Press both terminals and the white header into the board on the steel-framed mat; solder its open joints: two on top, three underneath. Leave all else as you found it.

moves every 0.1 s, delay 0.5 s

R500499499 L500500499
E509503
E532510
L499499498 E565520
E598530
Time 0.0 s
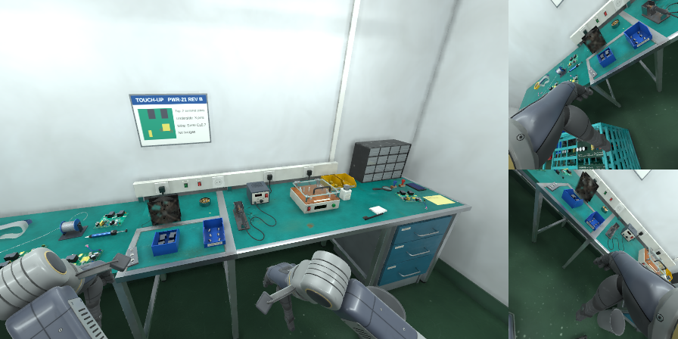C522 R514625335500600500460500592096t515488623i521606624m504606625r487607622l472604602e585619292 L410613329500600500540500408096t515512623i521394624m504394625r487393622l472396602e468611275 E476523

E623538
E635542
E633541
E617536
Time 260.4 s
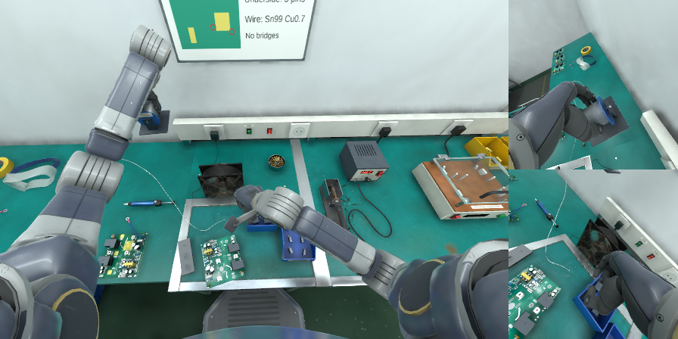C554 R490644314488599493453501588009t517530607i518564608m507544574r490540566l478539559e575625266 L415599381502597524599496510041t515483624i524426625m506426625r490457556l478458551e415584307 E498554

Re504479499 L501480498e500480500
R501499498e503480499 L501481498e501482500
Re502484499 L501483498e501484501
Re501488499 L501484498e501486501
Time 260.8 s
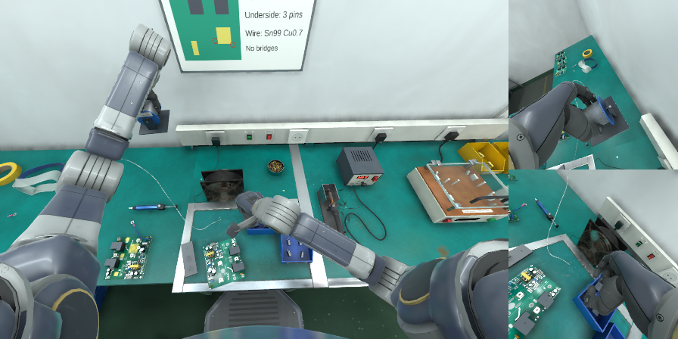C554 R490655314488599493453501588009t517530607i518564608m507544574r490540566l478539559e578624262 L415599381501597524599496510041t515483624i524426625m506426625r490457556l478458551e415583307 E498554

Re500491500 L501486498e501489501
R501498499 L501488498e501491501
L501491498e502494501
L501493497e500496500
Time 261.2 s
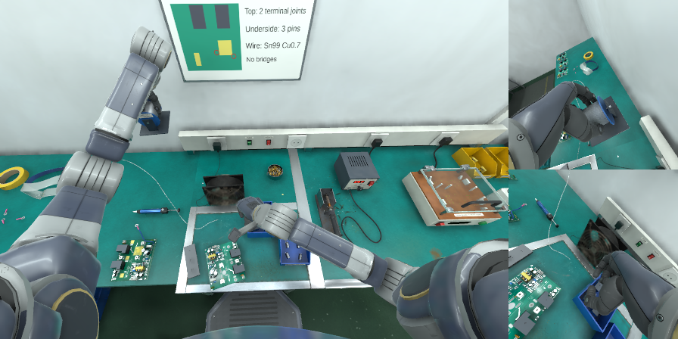C554 R490663314488599493453501588009t517530607i518564608m507544574r490540566l478539559e580623262 L415600381502597524599496510041t515483624i524426625m506426625r490457556l478458551e415584307 E498554

R501499498 Le500497501
L501495498
hold
hold
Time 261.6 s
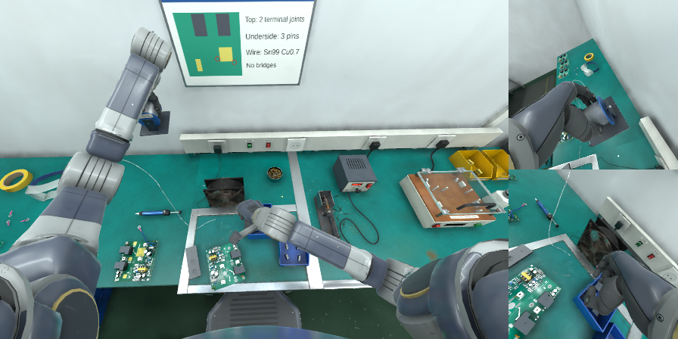C554 R490667314488599493453501588009t517530607i518564608m507544574r490540566l478539559e580624261 L415600381501597524599496510041t515483624i524426625m506426625r490457556l478458551e416585307 E498554

hold
L506491495501501501500e481477499
L509489492e472465498
L509487488e477464498
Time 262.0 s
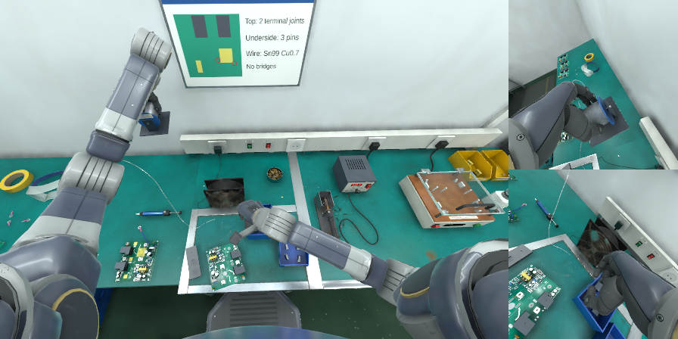C554 R490667314488599493453501588009t517530607i518564608m507544574r490540566l478539559e580624261 L415600381501597524599496510041t515483624i524426625m506426625r490457556l478458551e415585307 E498554

L512487487500501500500e484467499
L513485487e488468499
L513486488500501500500t504458485i497523494e492473499
L513485488500502500500e494474499
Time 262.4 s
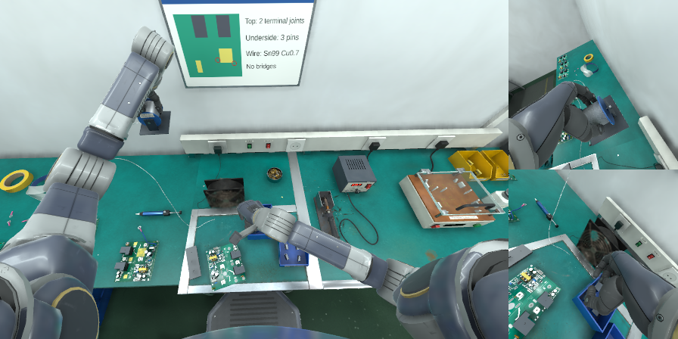C554 R490667314488599493453501588009t517530607i518564608m507544574r490540566l478539559e580624261 L417598380501597525600497509041t515483624i524426625m506426625r490457556l478458551e409577306 E498554

L513485488e496475499
Re499499500 L513485488500501500500e498475499
L513486488500501500500e499475499
L513486487500502500500e501478500
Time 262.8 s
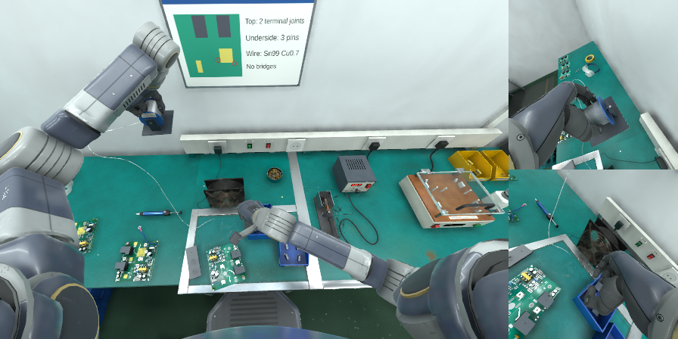C554 R490667314488599493453501588009t517530607i518564608m507544574r490540566l478539559e580624261 L422594376501597525600498507041t515483624i523426625m506426625r490457556l478458551e403565306 E498554

L514485488e501479499
L513486488500501500500e502479499
L513486488500501500500e503480499
L513486489500502500500e503483499
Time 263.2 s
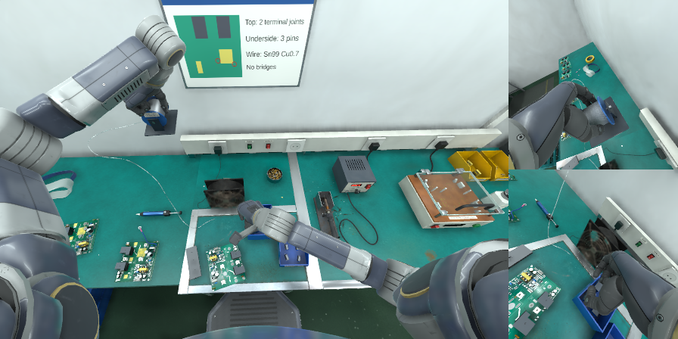C554 R490667314488599493453501588009t517530607i518564608m507544574r490540566l478539559e580624261 L427590371501597525600498505041t514483624i522426626m506426625r490457556l478458551e401555305 E498554

L511487490e504482499
L508490492e503487499
Le502495500
hold
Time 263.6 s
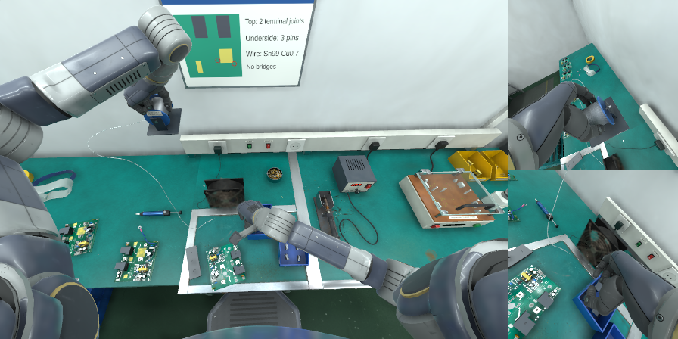C554 R490667314488599493453501588009t517530607i518564608m507544574r490540566l478539559e580624261 L432585367501597525600498503041t514483624i522426626m506426625r490457556l478458551e402546304 E498554

hold
hold
hold
hold
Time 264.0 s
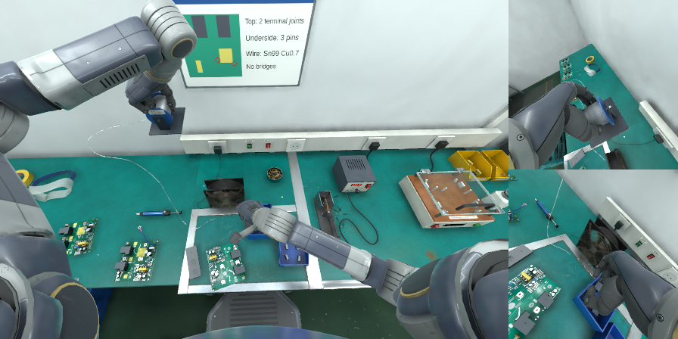C554 R490667314488599493453501588009t517530607i518564608m507544574r490540566l478539559e580624262 L435582364502597525600498502041t514483624i522426626m506426625r490457556l478458551e402541304 E498554

L501494498
Re500494500 L501491498e501493500
R501500499e500490500 L501487498501500500500t503458485e500489500
Re500487499 L501485497e500487500
R501501498e500486499 L501483497e501486501
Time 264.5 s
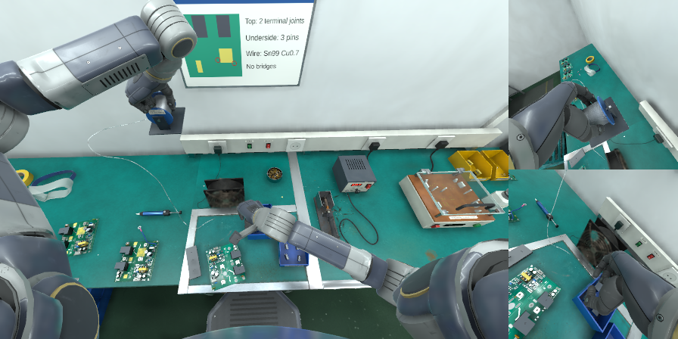C554 R490667314488599493453501588009t517530607i518564608m507544574r490540566l478539559e580624261 L435582364502597525600498502041t514483624i522426626m506426625r490457556l478458551e402541304 E498554

Re499484499 L501480498e501483501
Re499483499 L501478498e501481501
Re498482498 L501477498e501479501
Re497481498 L501476498e501479501
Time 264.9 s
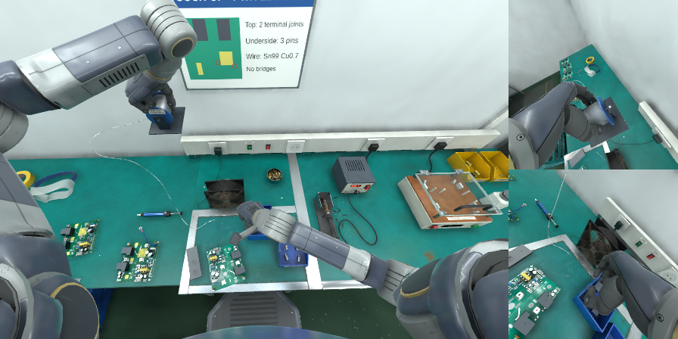C554 R490670314488599493453501588009t517530607i518564608m507544574r490540566l478539559e580624261 L435582364502597526600498502041t513483624i522426626m506426625r490457556l478458551e402541303 E498554

Re497481498 L501476498e501478501
Re496482498 L501476497e501479501
Re495482498 L501477497t506458485i499522494e501480501
Re495484498 L501479498e501481501
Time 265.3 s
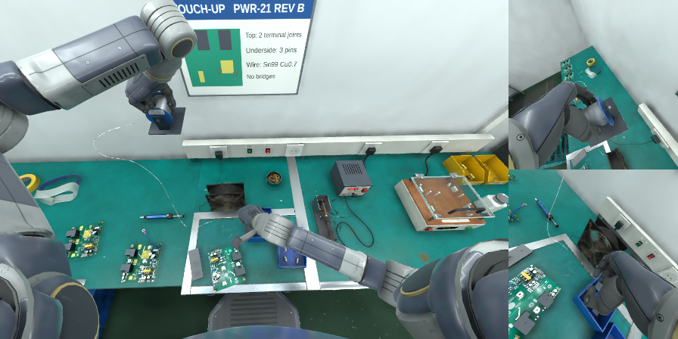C554 R490678314488599493453501588009t517530607i518564608m507544574r490540566l478539559e580624260 L435582364502597526600498502041t512483624i522426626m506426625r490457556l478458551e402541303 E498554

R500499498e496486499 L501481498e501483501
Re496488499 L501483498e501485501
R501498499e497491499 L501485498e501488500
Re498494499 L501489497e501493501
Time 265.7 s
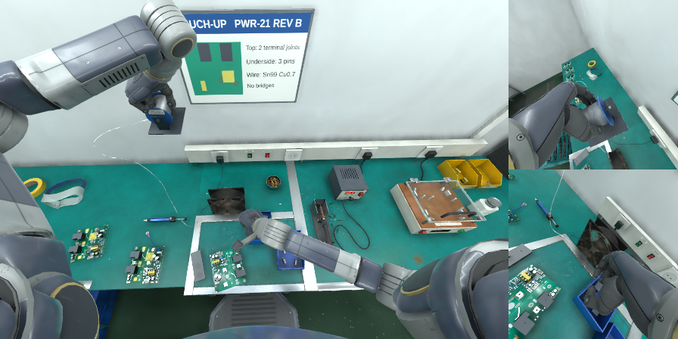C554 R490688314488599493453501588009t517530607i518564608m507544574r490540566l478539559e579625259 L435582364502597526600498502041t512483624i523426626m506426625r490457556l478458551e402541304 E498554

L501492497e501497501
Le501499501
hold
Lt507458485
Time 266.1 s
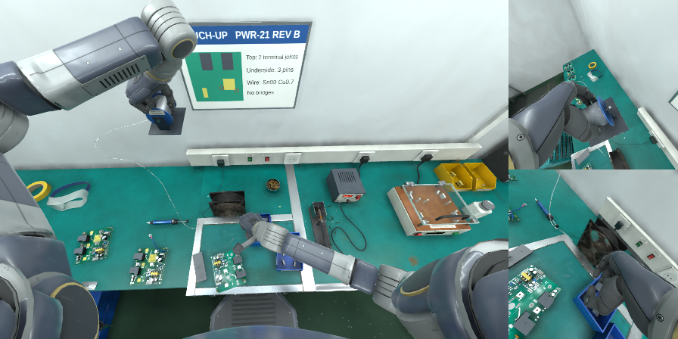C554 R490694314488599493453501588009t517530607i518564608m507544574r490540566l478539559e577626259 L435583364502597526600498502041t513483624i523426626m506426625r490457556l478458551e402541303 E498554

hold
hold
R501499498
hold
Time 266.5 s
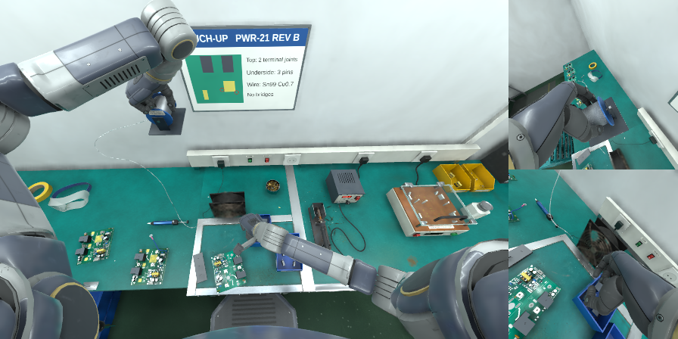C554 R490695314488599493453501588009t517530607i518564608m507544574r490540566l478539559e577626259 L435583364502597526600498502041t513483624i523426626m506426625r490457556l478458551e402542304 E498554

hold
hold
L505496494500502500500e501494499
L510496491500504500500e501491498
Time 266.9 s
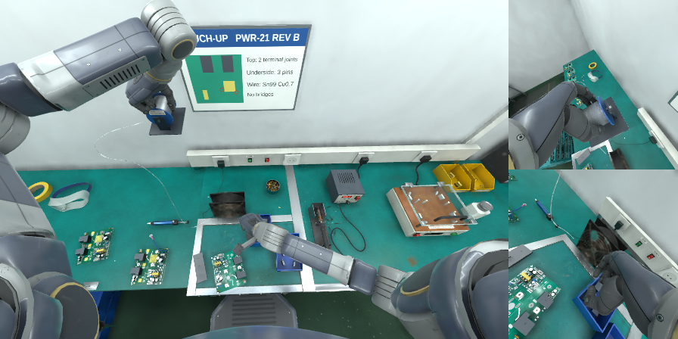C554 R490695314488599493453501588009t517530607i518564608m507544574r490540566l478539559e577626259 L435583364502597526600498502041t514483624i523426626m506426625r490457556l478458551e402542304 E498554

L513496489500505500500e502488498
L513496489500505500500e503484497
L513497489500504500500e504483497
L513497489500504500500e503489498
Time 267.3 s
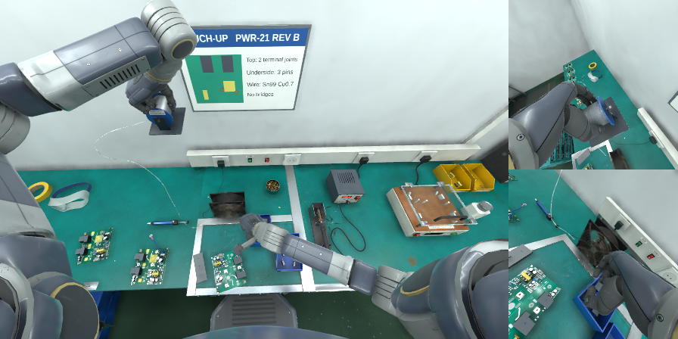C554 R490695314488599493453501588009t517530607i518564608m507544574r490540566l478539559e577626258 L436583364502597526600498501041t514483624i523426626m506426625r490457556l478458551e402541303 E498554

L513497489500505500500e502496500
L512497489500505500500e502499501
L512497489499505500500e502499501
L512497489499505500500e503499502
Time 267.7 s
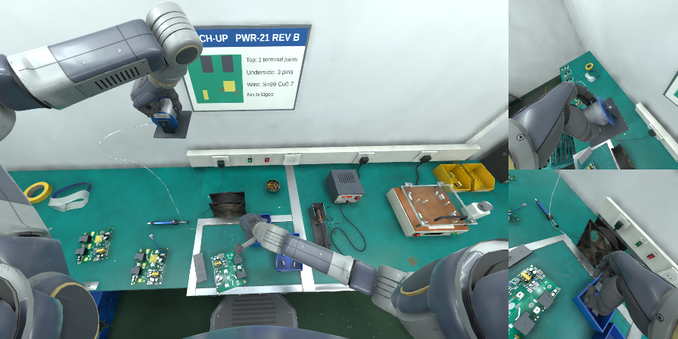C554 R490694314488599493453501588009t517530607i518564608m507544574r490540566l478539559e577626259 L441583360504597526600498494041t514483624i523426626m506426625r490457556l478458551e403535302 E498554

L513496489500505500500e503499502
L513496489500505500500e503499502
L513497489500504500500e503499502
L512497489500504500500e503500502
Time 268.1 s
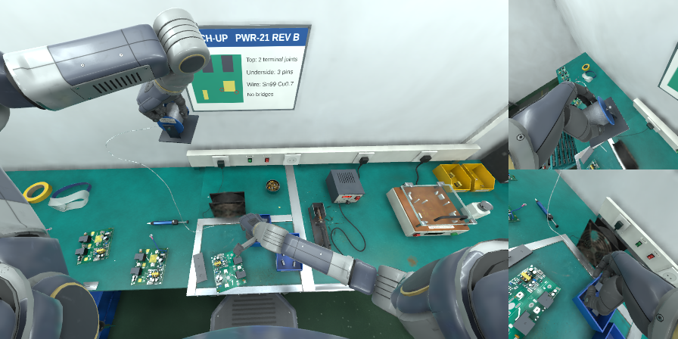C554 R490694314488599493453501588009t517530607i518564608m507544574r490540566l478539559e577626259 L446583356506597525599498486041t514483624i523426626m506426625r490457556l478458551e404534302 E498554

L512497489500505500500e503499501
L512497489500505500500e504499502
L513497490500505499500e504498502
L513497489500505499500e504499502
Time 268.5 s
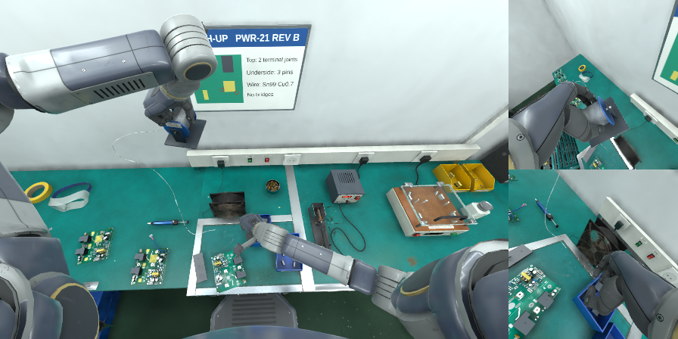C554 R490695314488599493453501588009t517530607i518564608m507544574r490540566l478539559e577626259 L452583352507597524598498479041t514483624i523426626m506426625r490457556l478458551e405534303 E498554

L511497490500504500500e504499502
L509497491500503500500e504499502
L506496494500502500500e503500502
Le501498500
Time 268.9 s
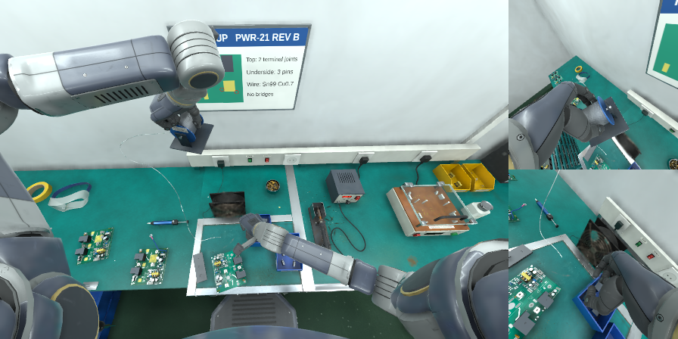C554 R490694314488599493453501588009t517530607i518564608m507544574r490540566l478539559e577626259 L457584348510597524596497472041t514483624i523426626m506426625r490457556l478458551e406534304 E498554

hold
hold
hold
hold
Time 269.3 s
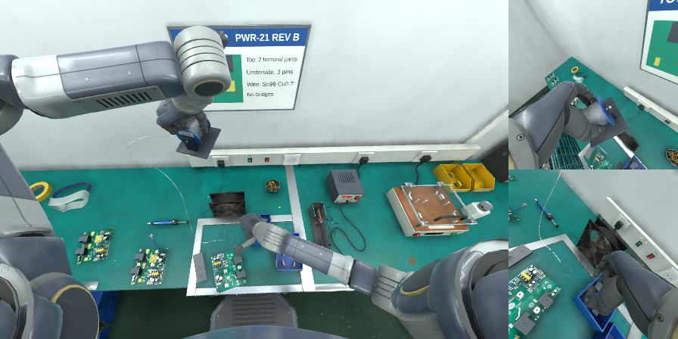C554 R490694314488599493453501588009t517530607i518564608m507544574r490540566l478539559e577626259 L461583345511597523594497467041t514483624i523426626m506426625r490457556l478458551e407534305 E498554

hold
hold
hold
hold
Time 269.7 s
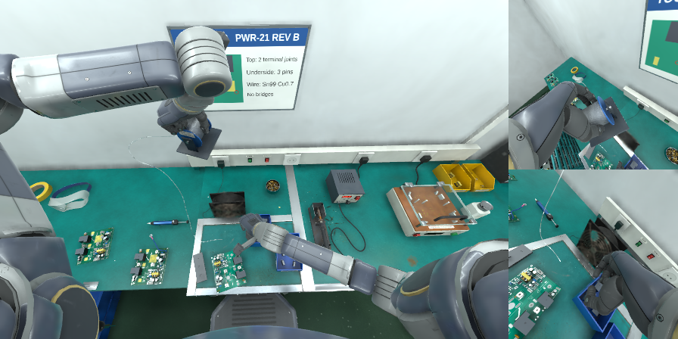C554 R490694314488599493453501588009t517530607i518564608m507544574r490540566l478539559e577626259 L461583345511597523594497467041t514483624i523426626m506426625r490457556l478458551e407533304 E498554

hold
hold
hold
R498503497501502502500
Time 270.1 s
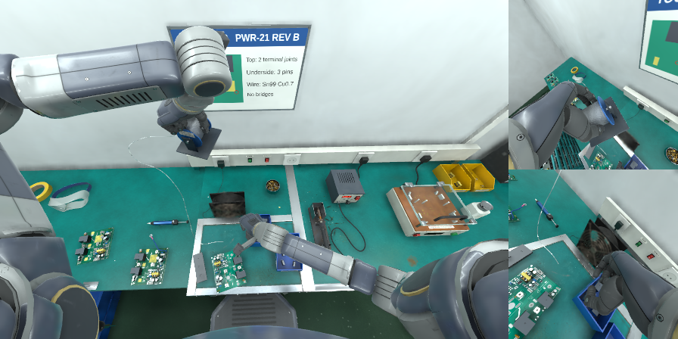C554 R490694314488599493453501588009t517530607i518564608m507544574r490540566l478539559e577626259 L461583345511597523594497467041t514483624i523426626m506426625r490457556l478458551e407533304 E498554

R494506496502505504500
R492508495503507505500
R491509494504508505500 L500497497
R490509493504508506500
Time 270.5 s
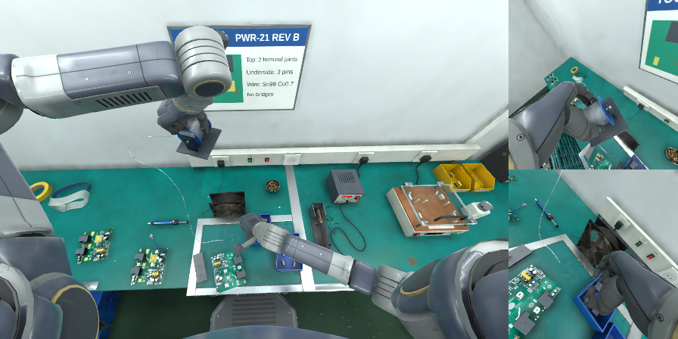C554 R490694314488599493453501588009t517530607i518564608m507544574r490540566l478539559e577626259 L461583345511597523594497467041t514483624i523426626m506426625r490457556l478458551e407533304 E498554

R490509494504507506500
R490510494504507506500e490503495
R490510494503508506500e490503499
R490510494503508506500e489503499
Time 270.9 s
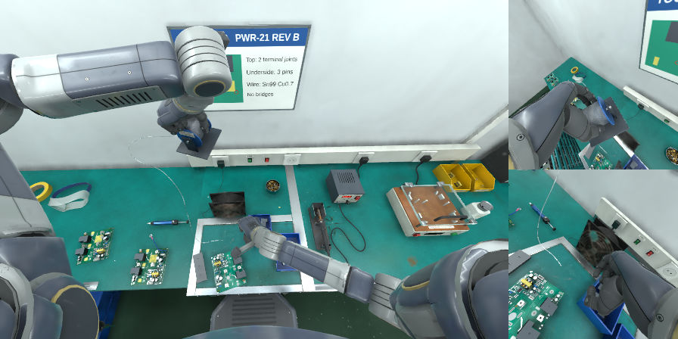C554 R486698313481598498462494592009t517530607i518564608m507544574r490540566l478539559e573628253 L461583345511597523594497467041t514483624i523426626m506426625r490457556l478458551e407533304 E498554

R490510494504508506500e488503499
R490509494504508506500e487503499
R491508495503508506500e486503497
R493507495503506505500e487502496
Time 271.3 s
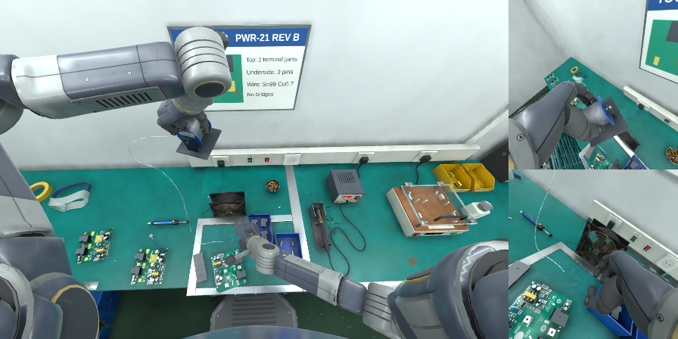C554 R481702311472596506474486595009t517530607i518564608m507544574r490540566l478539559e569629250 L461584345511597523594497467041t514483624i523426626m506426625r490457556l478458551e407533305 E498554

R495505496502504503500e489501497
R498502497501502502500
hold
R501500499
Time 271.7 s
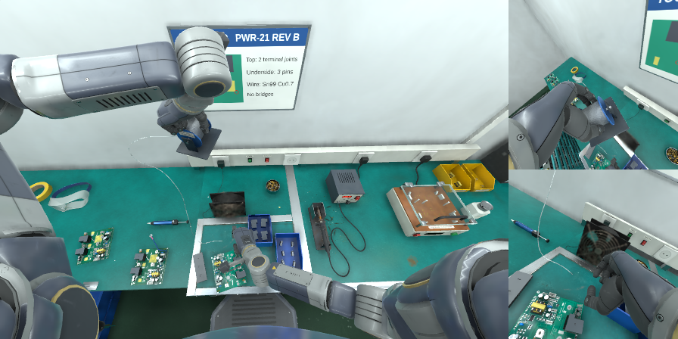C554 R477706310466593514485480597009t517530607i518564608m507544574r490540566l478539559e565630250 L461584345511597523594497467041t514483624i523426626m506426625r490457556l478458551e407533304 E498554

hold
hold
hold
hold
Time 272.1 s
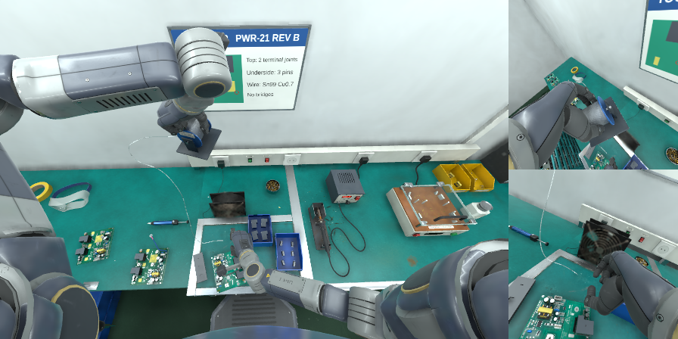C554 R475708309463591518491477597009t517530607i518564608m507544574r490540566l478539559e561631249 L461584345511597523594497467041t514483624i523426626m506426625r490457556l478458551e407533305 E498554

hold
R501499499
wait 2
R497502502501501502500t500501500
R493505503502502504500t501502499i501497499m500500499r500500499l501501499
R491507503502503504500t500502500i500498500m499500500r500500501l501500500
R492508503502502504500t500502499i500498499r500500499
R493508503502502505500t500499500i499500500m500500501r500500501
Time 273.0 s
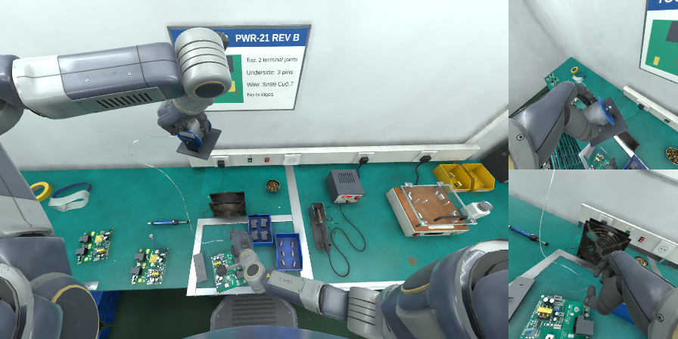C554 R475708309463591518491477597009t517530607i518564608m507544574r490540566l478539559e561631249 L461584345511597523594497467041t514483624i523426626m506426625r490457556l478458551e407533305 E498554

R492508502502502505500t501500500
R492507502502502504500t500500501
R493505502502502503500
R496502501
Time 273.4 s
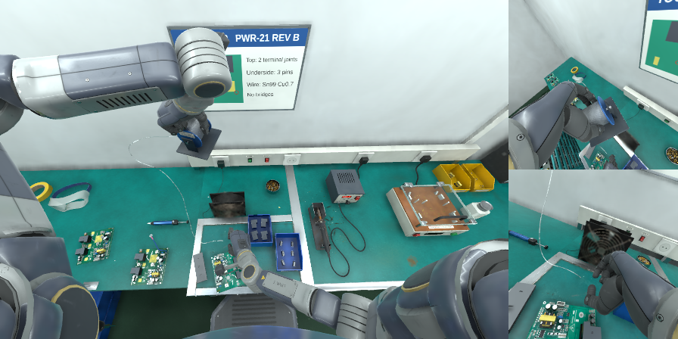C554 R471711312458588521495474596006t517532606i518562608m506544574r490540566l479539559e552632244 L461584345511597523594497467041t514483624i523426626m506426625r490457556l478458551e407533305 E498554

R499500499501500501500t500500499
hold
hold
hold
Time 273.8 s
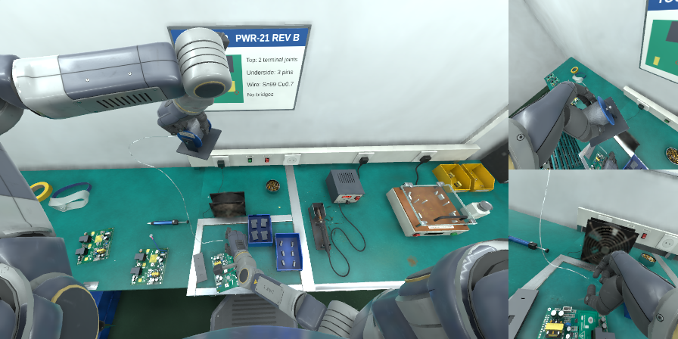C554 R468715313454585525500472596006t518532607i518562608m506544574r490540566l479539560e542631241 L461584345511597523594497467041t514483624i523426626m506426625r490457556l478458551e407533305 E498554

R501499499
hold
hold
R497497498
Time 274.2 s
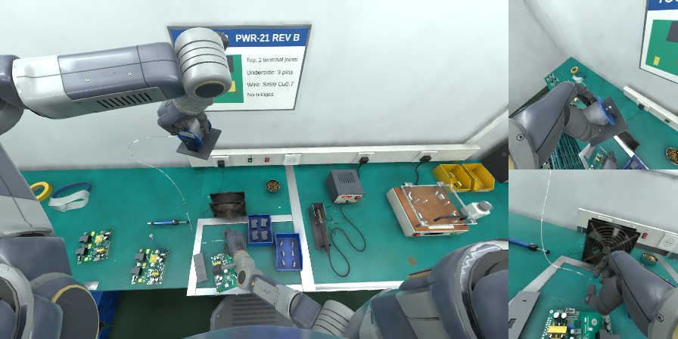C554 R467715313453585526500471596006t518532606i518562608m506544574r490540566l479539560e541631241 L461584345511597523594497467041t514483624i523426626m506426625r490457556l478458551e407533305 E498554

R494496498e492499495
R493496498500500499500e490499495
R492496497
R493496498
R494497498
hold
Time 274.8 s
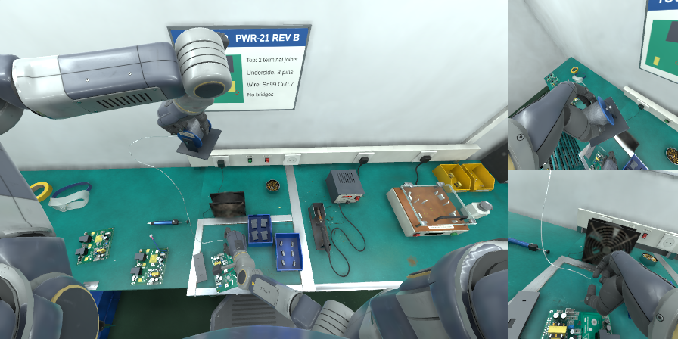C554 R466715313453585526500471596006t518532606i518562608m506544574r490540566l479539560e540631240 L461584345511597523594497467041t514483624i523426626m506426625r490457556l478458551e407533305 E498554

R499498499
hold
Rt500505500i501495500
hold
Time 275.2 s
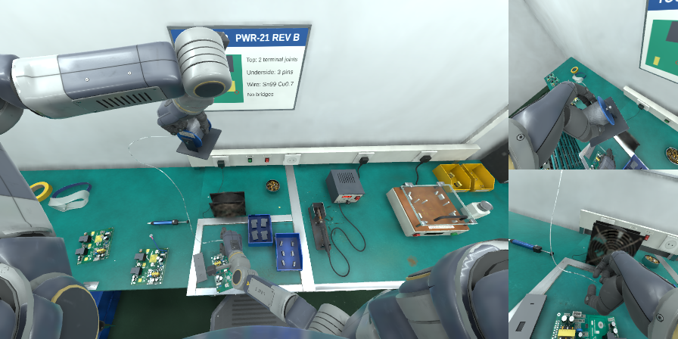C554 R463714313454585525500471596006t518532606i518562608m506544574r490540566l479539560e537630240 L461584345511597523594497467041t514483624i523426626m506426625r490457556l478458551e408533305 E498554

Ri501495500
Ri500495500
Ri500495500
Rt500501500i500495500
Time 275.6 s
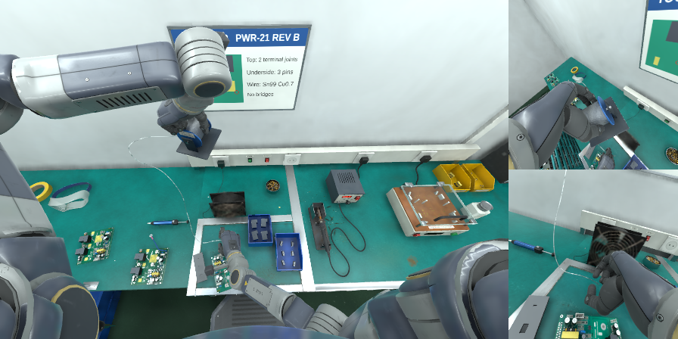C554 R462713313454585525500471596006t518532606i518562608m506544574r490540566l479539560e536630240 L461584345511597523594497467041t514483624i523426626m506426625r490457556l478458551e407533305 E498554

Rt500502500
Rt500503500
Rt500504500i501497499
Rt500504500i501495499
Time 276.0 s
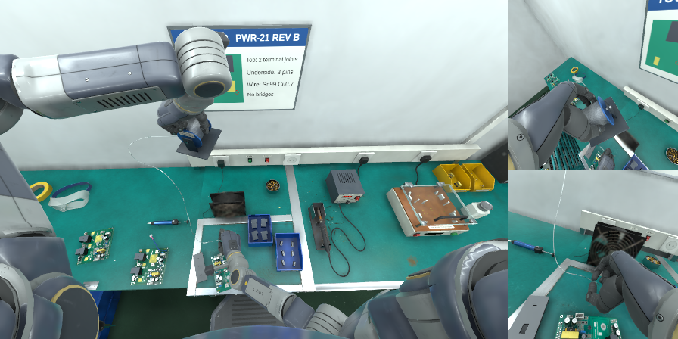C554 R462713313454585525500471596000t518537606i519554608m507544574r490540566l479539560e536630240 L461584345511597523594497467041t514483624i523426626m506426625r490457556l478458551e408533305 E498554

Rt500504500
Rt500505500
hold
Rt500506499
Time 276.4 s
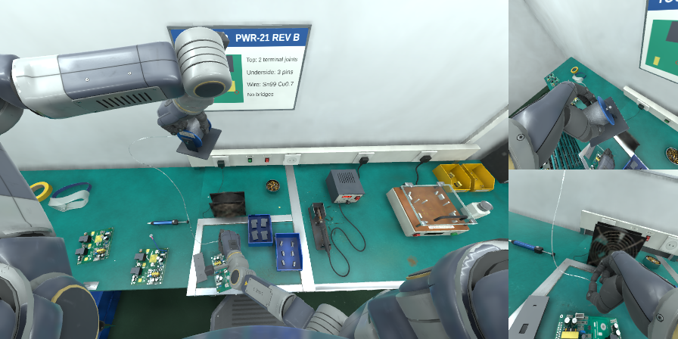C554 R462713313454585525500471596000t518539606i519552608m507544574r490540566l479539560e536630240 L461584345511597523594497467041t514483624i523426626m506426625r490457556l478458551e407533305 E498554

Rt500503497i500497497
Rt501506496i501494496m500500498r500500498l500501498
Ri501493495m500500497r500500497l500500497
Rm500500497r500500497l501500497
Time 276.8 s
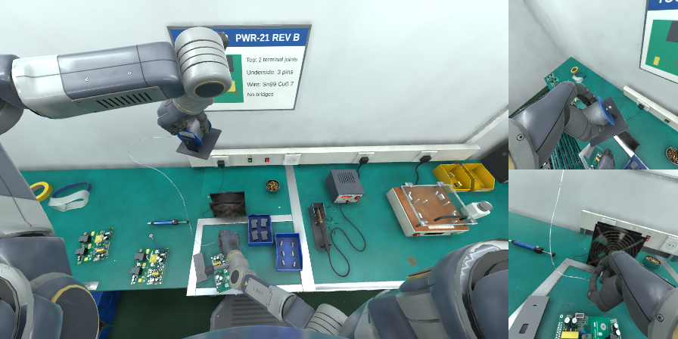C554 R462713313454585525500471596000t517541608i520550609m506544574r490540566l479539560e536630240 L461584345511597523594497467041t514483624i523426626m506426625r490457556l478458551e408533305 E498554

Rm500500497r500500497l501500497
Rm500500497r500500497
Rm500500497r500500497l500500498
Rm500500497r500500497l500501498
Rm500500497r500501498
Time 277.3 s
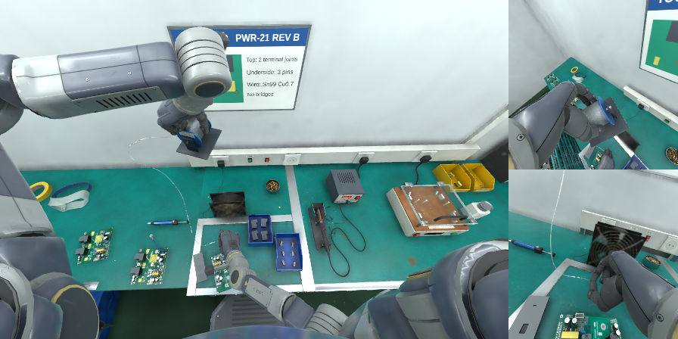C554 R462713313454585525500471596000t517541608i519550609m507544572r490540564l479539557e536630240 L461584345511597523594497467041t514483624i523426626m506426625r490457556l478458551e408533305 E498554

R502499498m500500497r500501498l500501499 L498499500
R502498497499500499500l500501499 L493503503500498500500e496499497
R502498497m500501498r500501499 L489506505500497500500e495498496
R502498496498500500500 L487508507500497500500e493501496
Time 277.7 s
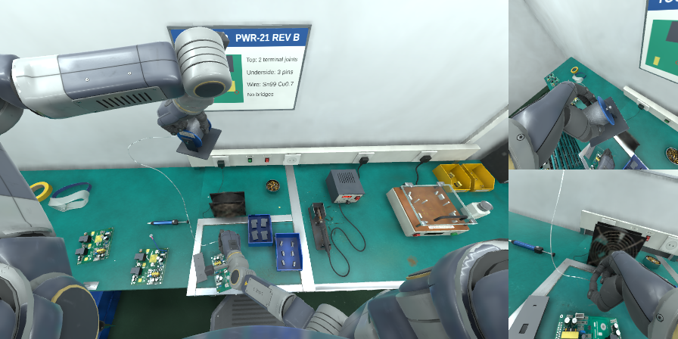C554 R462713313454585525500471596000t517541608i519550609m507544569r490540561l479539554e536630240 L461584345511597523594497467041t514483624i523426626m506426625r490457556l478458551e408533305 E498554

R502498496498500500500r499501499 L486509507500497500500e494504497
R502498497r499501499 L486509507500497500500e493505497
R503498497499500500500 L486508507501497500500e494501496
R503497496498500499500 L486508507501497501500e496498496
